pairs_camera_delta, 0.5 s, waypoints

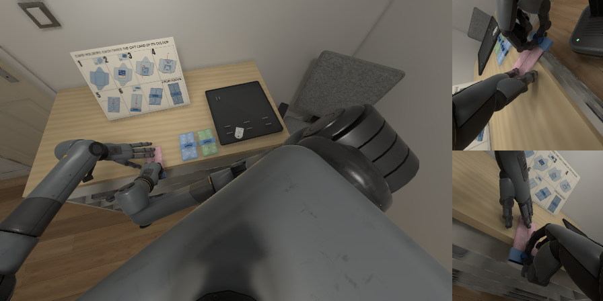R -298 110 686, -3 37 93, -3 -93 37, 0, tips 17 35 108, 25 54 108, 6 45 64, -14 42 57. L -436 33 718, -32 19 93, -91 21 -36, 49, tips 71 -87 87, 34 -149 88, 6 -156 98, -22 -148 92. Base. Camera 1528, 0 -45 -89

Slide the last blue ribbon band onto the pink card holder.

R: position x=-3 y=-8 z=+4 thumb thumb_x=+2 thumb_y=+6 thumb_z=-2 index index_x=-1 index_y=-6 index_z=-3 middle middle_x=+0 middle_y=+0 middle_z=+1 ring ring_x=+0 ring_y=-1 ring_z=+0 | L: position x=-2 y=+3 z=+2 rotation rx=-0.8 ry=-1.3 rz=+0.5 grip=-2 index index_x=+0 index_y=-2 index_z=-4 middle middle_x=+0 middle_y=+4 middle_z=+5 ring ring_x=+0 ring_y=+0 ring_z=+0 | base forward=+0 left=+0 turn_left=+0.0
